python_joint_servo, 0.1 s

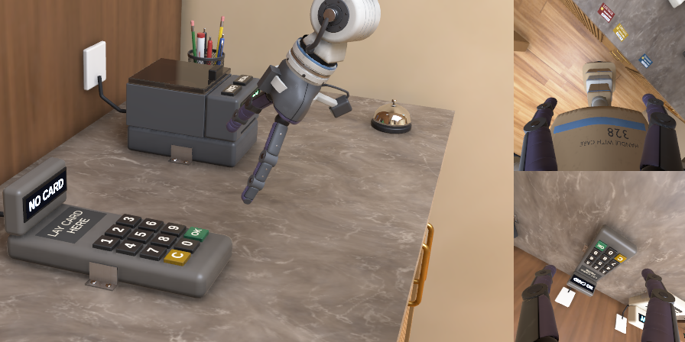R joints 10 119 -41 131 -42 -26 43, 264 -591 172, 34 -37 -87, 30 91 -27, 126, tips 0 -75 146, 0 74 147. L joints 163 -17 -121 71 -55 83 -84, 284 -13 474, 0 0 -100, 0 -100 0, 126, tips 0 75 146, 0 -74 147. Torso joints 636. Camera 759 308 587, -46 -80 -39, -88 48 6
right.servo_j([0.167, 2.071, -0.722, 2.286, -0.727, -0.449, 0.743])
right.gripper.move(0.126)
right.move_thumb(0.000, -0.075, 0.146)
right.move_index(0.000, 0.074, 0.147)
left.servo_j([2.851, -0.298, -2.104, 1.242, -0.964, 1.442, -1.471])
left.gripper.move(0.126)
left.move_thumb(0.000, 0.075, 0.146)
left.move_index(0.000, -0.074, 0.147)
torso.move(0.636)

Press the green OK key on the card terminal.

finish()
